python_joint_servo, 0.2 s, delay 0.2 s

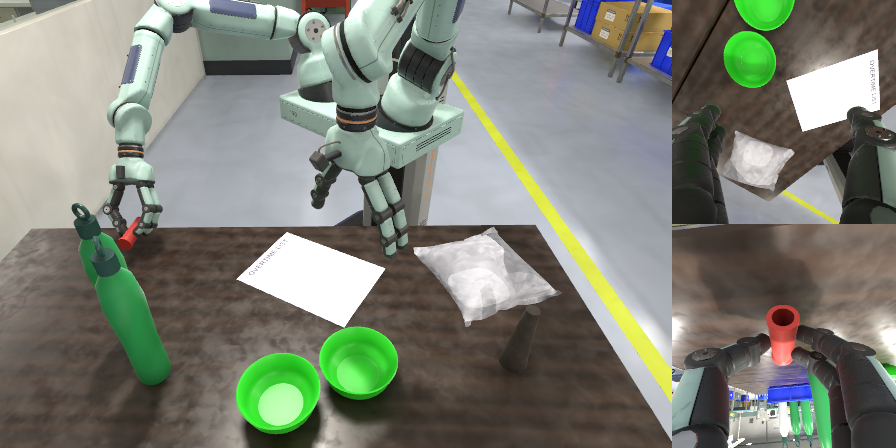R joints 21 63 27 83 -46 20 -111, 781 -116 69, 41 44 -80, -62 78 11, 26, tips 0 -27 176, 15 22 178, -15 21 178. L joints 11 25 -8 89 -37 71 60, 579 456 282, 0 0 -100, 0 -100 0, 152, tips 0 92 177, 15 -91 178, -15 -91 178. Torso joints 486. Camera 1014 851 715, -56 -57 -60, -71 71 -1
right.servo_j([0.370, 1.107, 0.475, 1.454, -0.796, 0.343, -1.945])
right.gripper.move(0.026)
right.move_thumb(0.000, -0.027, 0.176)
right.move_index(0.015, 0.022, 0.178)
right.move_middle(-0.015, 0.021, 0.178)
left.servo_j([0.195, 0.442, -0.144, 1.560, -0.653, 1.238, 1.050])
left.gripper.move(0.152)
left.move_thumb(0.000, 0.092, 0.177)
left.move_index(0.015, -0.091, 0.178)
left.move_middle(-0.015, -0.091, 0.178)
torso.move(0.486)

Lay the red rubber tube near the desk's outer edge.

right.servo_j([0.500, 1.169, 0.566, 1.474, -0.832, 0.398, -2.142])
right.gripper.move(0.012)
right.move_thumb(0.000, -0.014, 0.171)
right.move_index(0.015, 0.011, 0.174)
right.move_middle(-0.015, 0.010, 0.174)
left.servo_j([0.194, 0.440, -0.145, 1.563, -0.653, 1.234, 1.052])
